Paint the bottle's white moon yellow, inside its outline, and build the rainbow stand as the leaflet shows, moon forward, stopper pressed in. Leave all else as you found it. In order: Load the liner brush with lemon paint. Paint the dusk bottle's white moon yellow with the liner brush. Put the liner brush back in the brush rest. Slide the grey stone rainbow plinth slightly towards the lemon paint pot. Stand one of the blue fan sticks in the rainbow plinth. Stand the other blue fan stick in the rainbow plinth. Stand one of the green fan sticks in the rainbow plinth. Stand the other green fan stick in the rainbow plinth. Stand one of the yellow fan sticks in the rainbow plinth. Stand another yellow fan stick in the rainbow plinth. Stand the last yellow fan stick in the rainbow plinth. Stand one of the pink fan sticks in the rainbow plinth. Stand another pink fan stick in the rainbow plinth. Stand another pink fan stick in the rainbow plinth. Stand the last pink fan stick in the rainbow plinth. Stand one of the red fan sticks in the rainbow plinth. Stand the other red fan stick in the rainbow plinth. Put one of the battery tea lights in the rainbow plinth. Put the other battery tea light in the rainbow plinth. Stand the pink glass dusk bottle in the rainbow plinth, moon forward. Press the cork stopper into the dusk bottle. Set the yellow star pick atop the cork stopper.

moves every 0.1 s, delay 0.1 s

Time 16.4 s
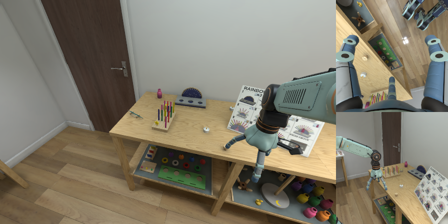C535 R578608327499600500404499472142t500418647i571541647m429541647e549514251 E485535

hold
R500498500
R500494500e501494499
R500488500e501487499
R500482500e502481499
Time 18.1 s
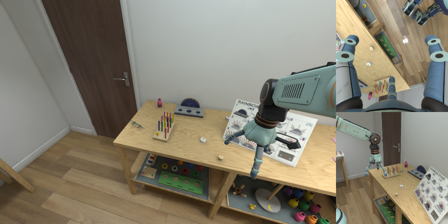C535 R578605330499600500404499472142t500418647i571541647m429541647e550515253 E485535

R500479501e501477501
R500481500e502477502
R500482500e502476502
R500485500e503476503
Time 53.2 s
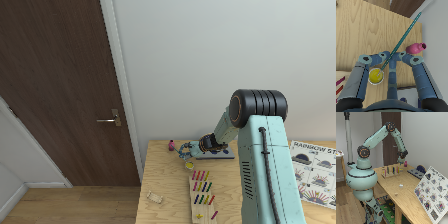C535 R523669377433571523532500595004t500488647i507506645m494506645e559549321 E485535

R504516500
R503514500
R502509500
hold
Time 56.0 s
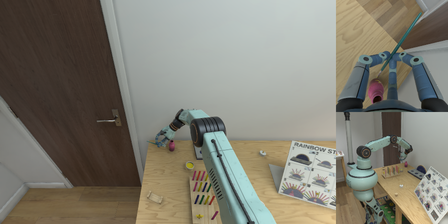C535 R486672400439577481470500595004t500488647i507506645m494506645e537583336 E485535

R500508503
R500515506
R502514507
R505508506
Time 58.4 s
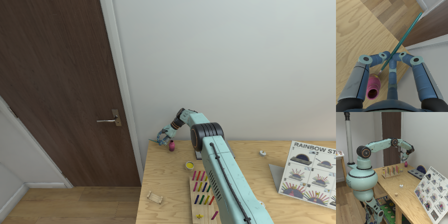C535 R488674405439576481470500595004t500488647i507506644m494506645e538591338 E485535

R501498499
R501498498
R501498498
R501498498
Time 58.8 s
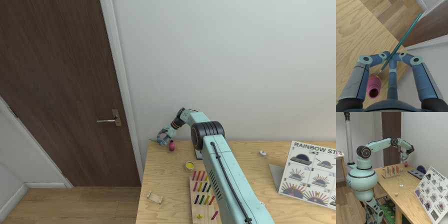C535 R488673404439576481470500595004t500488647i507506644m494506645e538589337 E485535

R501498498
R501498498
hold
hold
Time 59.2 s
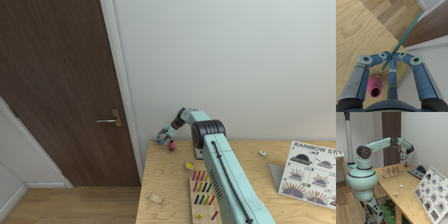C535 R488672403438576481470500595004t500488647i507506644m494506645e539587337 E485535

R499501501
R499501503
R499501503
R499501503
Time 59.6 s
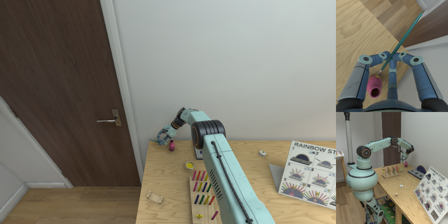C535 R488672404439576481470500595004t500488647i507506644m494506645e539588337 E485535

R499502502
R499502502
R499502502
R500502502
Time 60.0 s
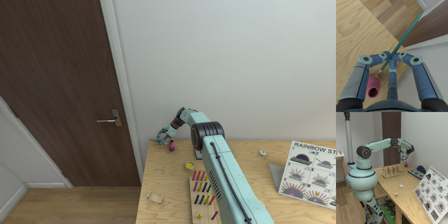C535 R488673405439577481470500595004t500488647i507506644m494506645e538590338 E485535

R500502502
R500502501
R500503501
R500503501
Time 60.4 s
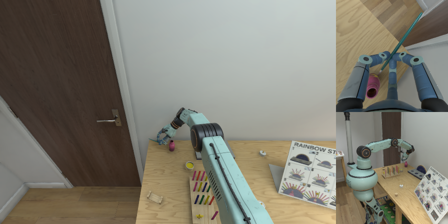C535 R488673405439576481470500595004t500488647i507506644m494506645e538592338 E485535

R500503500
R500503500
R500503499
R500503499
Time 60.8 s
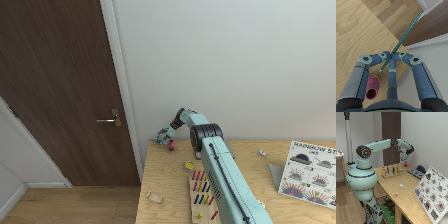C535 R488675406439576481470500595004t500488647i507506644m494506645e538593338 E485535

R499502499
R498502499
R496502499
R494502498500500499500
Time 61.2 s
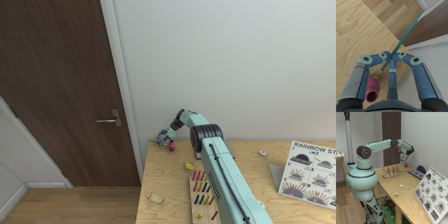C535 R487676405439576481470500595004t500488647i507506644m494506645e538593338 E485535

R491501496500500498500
R488501494501500496500
R489503492503500491500
R492505490504500487500
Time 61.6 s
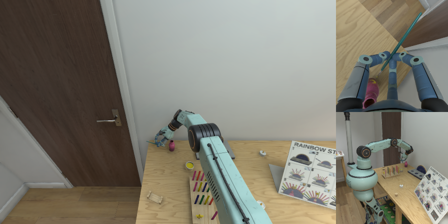C535 R484677403441578481470500595004t500488647i507506644m494506645e535591337 E485535

R494505489504500486500
R494505489505500485500
R494504490505500486500
R495504491504500489500
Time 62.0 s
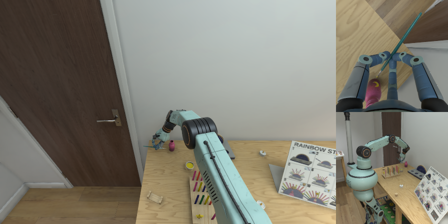C535 R481679399458590486470500595004t500488647i507506644m494506645e528582334 E485535

R498503495502500493500
hold
hold
hold
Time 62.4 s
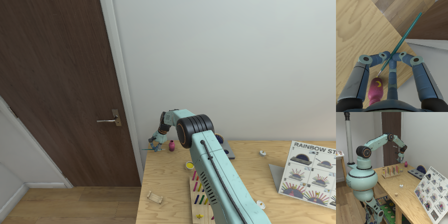C535 R480680397468594490470500595004t500488647i507506644m494506645e525578331 E485535

hold
hold
hold
hold
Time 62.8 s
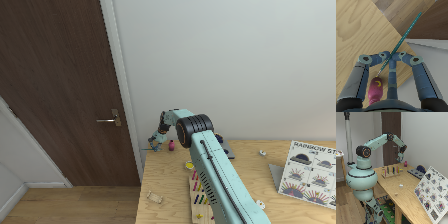C535 R480680397468594490470500595004t500488647i507506644m494506645e525578331 E485535

hold
hold
hold
hold
